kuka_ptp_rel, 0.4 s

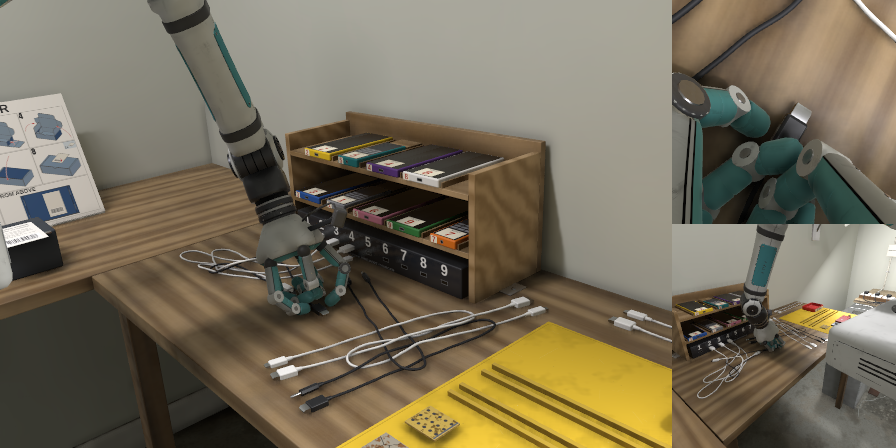R joints -16 51 106 131 -37 78, 550 24 -3, 7 -45 -89, -94 26 -21, 22, tips 0 -29 135, -21 7 91, 10 12 130, 13 0 116, 11 -11 115. Torso joints 722. Base. Camera 159 -779 459, 45 82 -34, 86 -50 -7

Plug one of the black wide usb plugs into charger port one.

PTP_REL {A1 0.01, A2 0.09, A3 -0.05, A4 -0.04, A5 0.02, A6 0.04}
GRIP(2.4)
SET_thumb({thumb_x 0.0, thumb_y 9.2, thumb_z -3.6})
